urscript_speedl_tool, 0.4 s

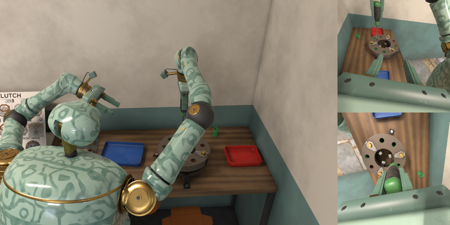R 75 705 1135, 0 100 0, -8 0 100, 29. L -212 705 1100, 88 42 -24, -27 1 -96, 52. Base. Camera 991, 1 55 84, 100 -2 0

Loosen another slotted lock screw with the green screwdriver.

speedl(in_tool([0.026, -0.053, -0.018, -0.01, -0.01, 2.07]), a=5) # right
rq_move(211) # right
speedl(in_tool([0.000, 0.000, 0.000, 0.00, 0.00, 0.00]), a=5) # left
rq_move(134) # left
set_base([0.000, 0.000, 0.000])
